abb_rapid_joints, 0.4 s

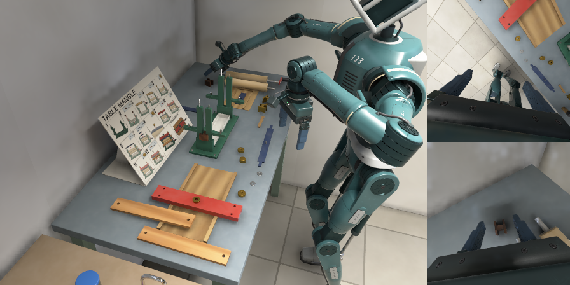R joints 82 53 -111 59 -127 35 70, 641 -549 80, 59 -39 -71, -55 -84 0, 60. L joints 122 72 -101 126 -71 100 -106, 337 291 305, 1 0 -100, 34 -94 0, 110. Torso joints 480. Base. Camera 504 1197 952, 5 -79 -61, -100 -7 0
T_ROB_R: MoveAbsJ [81.5,53.2,-111.2,58.6,-127.0,35.0,70.1], vmax, fine, tool0;
T_ROB_R: g_MoveTo 60.2;
T_ROB_L: MoveAbsJ [122.3,72.2,-101.0,125.6,-70.8,100.2,-106.0], vmax, fine, tool0;
T_ROB_L: g_MoveTo 110.0;
Set_torso [480.0];
Set_base [0.0,0.0,0.0];

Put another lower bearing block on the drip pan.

T_ROB_R: MoveAbsJ [79.9,52.2,-111.0,57.1,-127.8,33.8,71.3], vmax, fine, tool0;
Set_base [0.0,0.1,0.0];
